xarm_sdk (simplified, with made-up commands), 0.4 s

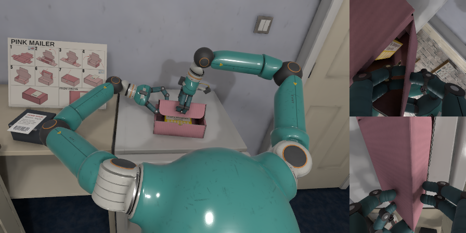R 501 -22 126, 18 22 -96, -97 23 -13, 41, tips 0 -28 129, 12 32 133, -12 28 130. L 541 16 116, -19 -94 -28, 62 -34 71, 4, tips 0 11 130, 12 -9 132, -12 -11 128. Base. Camera -294 237 627, 80 -25 -55, -22 -97 11
right.set_servo_cartesian([501.3, -21.5, 126.2, -172.4, 14.7, -101.3])
right.set_gripper_position(274)
right.move_thumb(0.0, -27.9, 129.0)
right.move_index(11.5, 31.8, 132.6)
right.move_middle(-11.5, 28.0, 130.1)
left.set_servo_cartesian([540.7, 16.0, 116.1, 111.5, 40.6, 2.8])
left.set_gripper_position(24)
left.move_thumb(0.0, 10.8, 129.5)
left.move_index(11.5, -8.9, 131.7)
left.move_middle(-11.5, -10.9, 128.0)
base.move(0.0, 0.0, 0.0)

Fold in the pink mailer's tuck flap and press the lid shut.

right.set_servo_cartesian([503.5, -21.4, 122.9, -168.4, 14.3, -100.6])
right.set_gripper_position(236)
right.move_thumb(0.0, -25.6, 128.3)
right.move_index(11.5, 30.3, 131.5)
right.move_middle(-11.5, 24.7, 129.5)
left.set_servo_cartesian([539.2, 15.7, 116.0, 111.8, 40.8, 2.8])
left.set_gripper_position(0)
left.move_thumb(0.0, 0.5, 123.9)
left.move_index(11.5, 3.1, 122.7)
left.move_middle(-11.5, -0.2, 121.1)
